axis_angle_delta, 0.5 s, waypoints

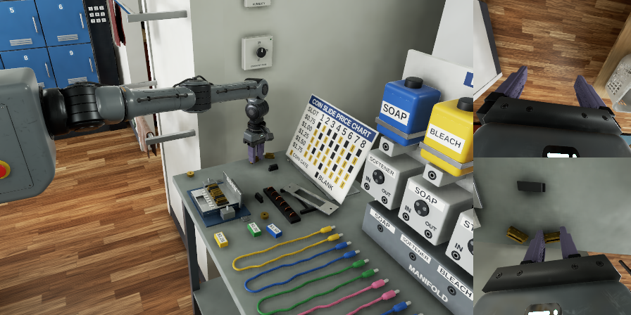R 253 -825 25, 0 0 -100, -33 94 0, 31. L 579 58 34, 0 0 -100, 0 100 0, 94. Base. Camera -916 -289 786, 80 -31 -51, -37 -93 -1

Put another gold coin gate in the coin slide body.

right position: -1.0 0.7 2.7; rotation: -0.23 -0.42 -0.88 0.8; gripper: 2.2
left position: 0.0 0.0 0.0
base: 0.0 0.0 0.0
